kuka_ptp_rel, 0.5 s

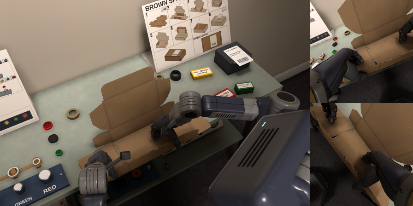R joints 34 73 -83 98 61 -78 40, 475 -66 827, -22 -3 -97, 90 39 -22, 87, tips 15 -5 124, 21 98 125, 4 95 124, -12 99 121, -28 98 105. L joints 53 32 -61 115 33 -85 33, 473 150 828, 0 -32 -95, -100 -1 0, 37, tips 15 -20 125, 21 -72 125, 4 -72 125, -12 -73 122, -28 -75 109. Torso joints 468. Base. Camera -47 258 1758, 57 -31 -76, -50 -87 -2

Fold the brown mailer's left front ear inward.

R: PTP_REL {A1 0.06, A2 -0.03, A3 -0.02, A4 0.01, A5 -0.02, A6 0.03, A7 -0.04}
R: GRIP(96.0)
R: SET_thumb({thumb_x 0.2, thumb_y 1.0, thumb_z -0.3})
L: PTP_REL {A1 -7.49, A2 2.80, A3 6.28, A4 -10.62, A5 9.90, A6 9.37, A7 1.24}
L: GRIP(35.5)
